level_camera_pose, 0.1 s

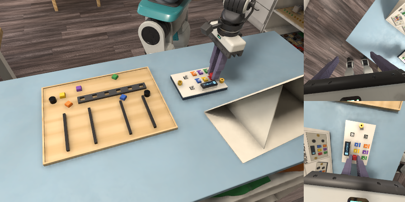R 231 508 568, 0 100 0, -32 0 95, 17. L 519 318 902, 0 100 0, -41 0 -91, 128. Base. Camera 552, 2 76 65, 100 -3 0
R558627392500600500468500595017 L630580476500600500459500409128 B500500500

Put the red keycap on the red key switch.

R558628392500600500468500595000
